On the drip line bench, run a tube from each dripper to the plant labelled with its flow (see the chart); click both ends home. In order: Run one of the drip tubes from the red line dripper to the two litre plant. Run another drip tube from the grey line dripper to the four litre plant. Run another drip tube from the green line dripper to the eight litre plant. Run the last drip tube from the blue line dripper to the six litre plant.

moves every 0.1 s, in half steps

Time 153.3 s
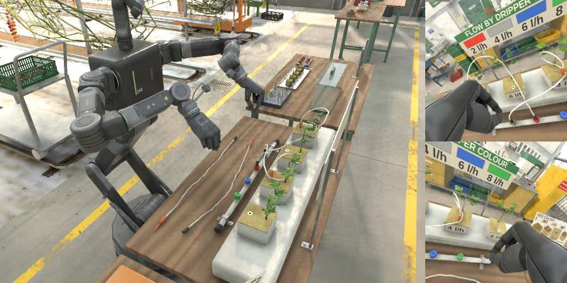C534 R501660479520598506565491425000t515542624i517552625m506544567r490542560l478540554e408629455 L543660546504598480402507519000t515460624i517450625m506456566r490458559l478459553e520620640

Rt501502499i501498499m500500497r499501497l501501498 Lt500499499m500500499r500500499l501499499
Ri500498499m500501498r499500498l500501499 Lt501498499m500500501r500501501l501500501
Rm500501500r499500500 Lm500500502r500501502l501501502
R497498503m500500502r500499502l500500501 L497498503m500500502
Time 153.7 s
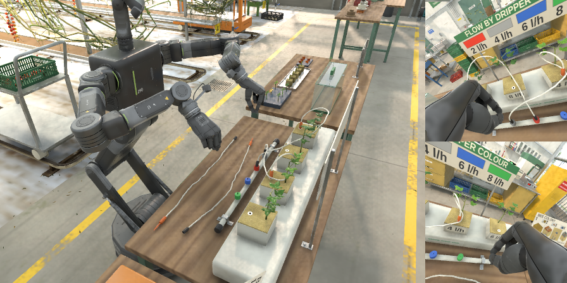C534 R502660479520598506566491425000t515541624i517552625m506545566r489542559l478541553e408629455 L543660546503598480402507519000t515461624i517449625m506456566r490458559l479460554e520620640

Lt500497499r500500501
R491502495499500504500t500499499i500501500m500499503r500500502l501500502 L498504512503500499500t500500499i500499500m500500502r500500502l500500502
R484510484495500507500t500493500i499508501m500499505r500498503l500500502 L500510523507502498500t500506500i499492500m500500505r500500503l501501502
R472520467492498512500t500488500i498513500m500500506r500498504l501498505 L499524544515502499500t500510501i498487500m500500506r500499504l501502503
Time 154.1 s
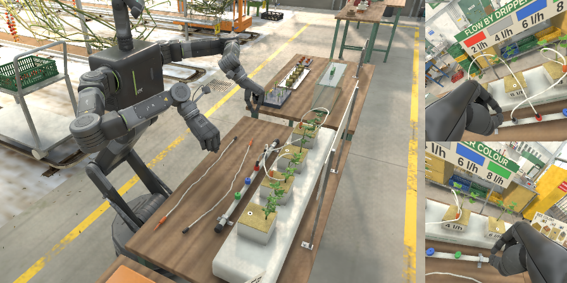C534 R500662477517599504566492425000t515537624i517556625m506543570r490541562l478541555e407629455 L543662549504598483402508520000t515464623i517446625m506457570r490459562l479461556e520620641

R458528451486496514500t500489501m500500502r500498504 L499534563522504497500t500510501i498487500m500500505r500500502l501502503
R446538436483494519500i499507500m500500502r500500502 L499546580529504496500r500500502l500500502
R439546427481494523500m500500502r500500502 L499556587534506495500m500500501l500500501
R442558431480494527500r500501501l500500501 L500570578536506496500r500501501l500499501e496510530
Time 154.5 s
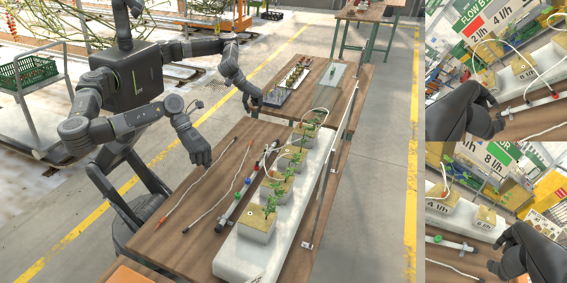C534 R489670464503600493570493429011t515528624i515565626m506543574r490539565l479539559e398630453 L544672565507600503403506525011t515472624i515435625m506456574r490458564l479462558e519622648

R448570437480494527500 L500584566536506494500r500501501e499516510
R461584454478494526500e489514500 L500596547536506494500e504524489
R470596464478494526500e506520502 L499608534536506494500r500501501l500500501e505536468
R481606476478494526500e521528505 L498610523534506495500t500499500e507540458
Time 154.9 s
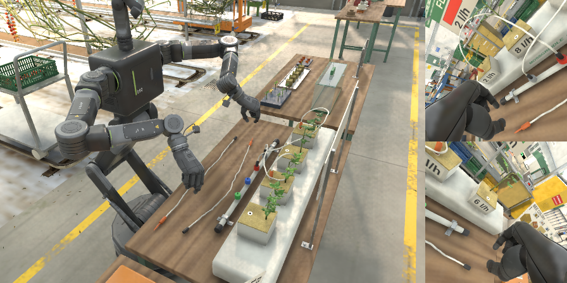C534 R481688454485597479574496433011t515528624i515566626m506544574r490540566l479539560e395633453 L544691574511596527404503530011t515472624i515435625m506456574r490460565l479461559e520626648

R485610482481494525500e531536509 L500606517532504494500e506542453
R489600490481494523500e533536509 L499586515525504494500
R490580492485496518500e528532510 L498564512520504497500
R491552495490496511500t500501500e519520507 L497536508511502498500
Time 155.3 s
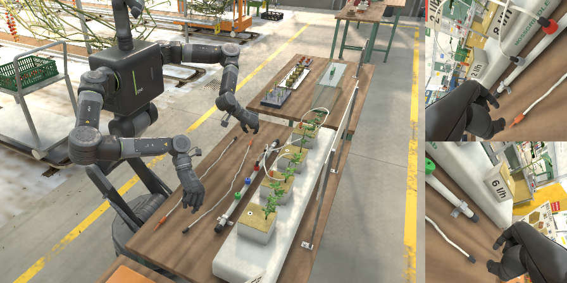C534 R479706451473590467576500435011t515528624i515566626m506544574r490540566l479539560e401640455 L544708577514590542405500532010t515471624i515435625m506456574r490460566l478461560e520634640

R492530497494498506500 L499516504
R498512499 L499504504
R499502502 L499500502500500500500
hold
